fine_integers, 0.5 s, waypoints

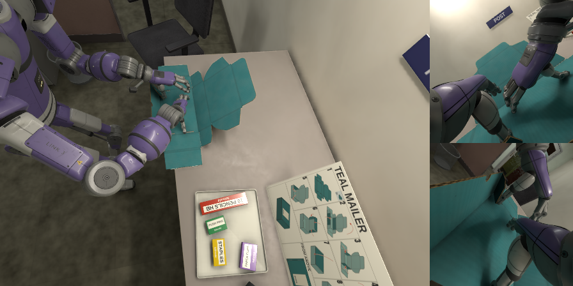R 500 -36 -2, 35 0 -94, 6 100 3, 96, tips 15 -37 105, 21 130 107, 4 130 108, -13 131 104. L 472 62 49, 39 -3 -92, -92 7 -39, 96, tips 15 10 124, 21 -104 125, 4 -106 126, -12 -107 121. Base. Camera 480 -537 810, 15 40 -91, 98 -16 9
49955,-3613,-234,883,27878,204,9600,1509,-3653,10520,2124,13006,10746,399,13005,10825,-1275,13052,10401,47170,6157,4869,-19341,20817,-4188,9600,1466,1007,12351,2142,-10384,12488,400,-10594,12556,-1240,-10664,12135,0,0,0

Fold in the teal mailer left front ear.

49707,-3738,-1176,827,27942,110,9600,1885,-3313,10710,2588,12562,11078,395,13007,10819,-1279,13053,10396,45764,5469,4610,-19453,20829,-4087,9600,1558,1200,12247,2145,-10573,12470,407,-10569,12547,-1234,-10640,12140,-4,1,1
